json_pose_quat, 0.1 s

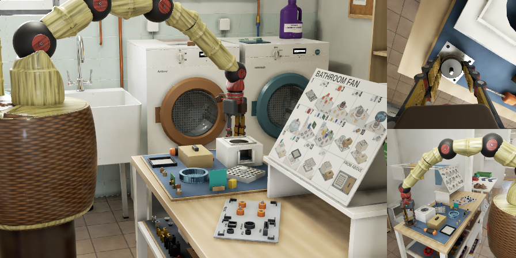R 788 -81 42, 0 0 -100, -98 -17 0, 44. Base. Camera -640 -1631 616, 60 76 -24, 78 -62 0
{"arm": {"position": [0.788, -0.081, 0.042], "rotation": [0.000, -0.766, 0.643, -0.001], "gripper": 0.044}, "base": [0.000, 0.000, 0.000]}

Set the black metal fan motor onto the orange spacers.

{"arm": {"position": [0.788, -0.080, 0.051], "rotation": [0.001, -0.766, 0.643, -0.002], "gripper": 0.034}}
